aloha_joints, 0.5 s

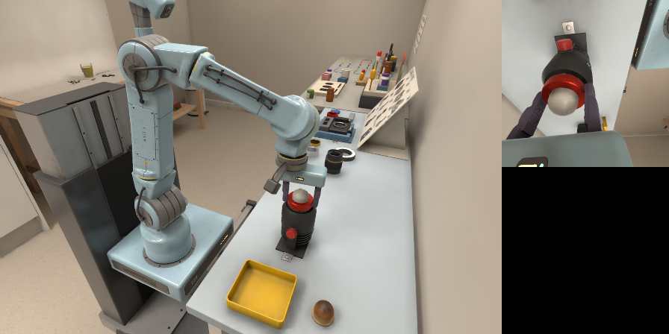R joints 7 3 16 111 -23 79 -110, 426 53 134, 0 0 -100, -99 -12 0, 58. Torso joints 303. Camera 567 -452 538, -36 77 -53, 90 43 0
[0.129, 0.046, 0.284, 1.930, -0.406, 1.380, -1.926, 0.81, 0.303]

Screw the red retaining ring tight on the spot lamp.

[0.079, 0.063, 0.282, 1.911, -0.412, 1.385, -1.312, 0.68, 0.303]
